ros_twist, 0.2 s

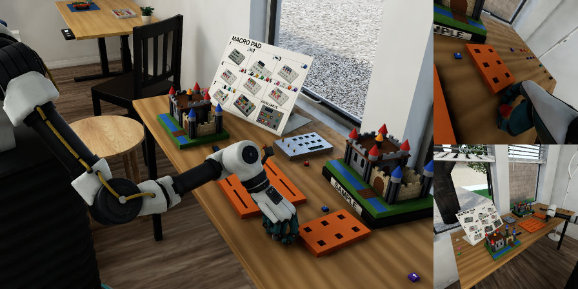R 427 -589 15, 0 0 -100, 16 -99 0, 33, tips 15 24 124, 24 71 125, 6 71 125, -10 40 66, -22 39 59. Base. Camera -240 -1040 728, 61 61 -50, 71 -71 0

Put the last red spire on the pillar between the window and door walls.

twist: {linear: {x: 0.000, y: 0.000, z: 0.000}, angular: {x: 0.00, y: 0.00, z: 0.00}}
gripper: {position: 0.027}
thumb: {thumb_x: 0.000, thumb_y: 0.006, thumb_z: 0.000}
index: {index_x: 0.000, index_y: -0.013, index_z: 0.000}
middle: {middle_x: 0.000, middle_y: -0.013, middle_z: 0.000}
ring: {ring_x: 0.000, ring_y: 0.000, ring_z: 0.000}
little: {little_x: 0.000, little_y: 0.000, little_z: 0.000}
cmd_vel: {linear: {x: 0.000, y: 0.000}, angular: {z: 0.00}}
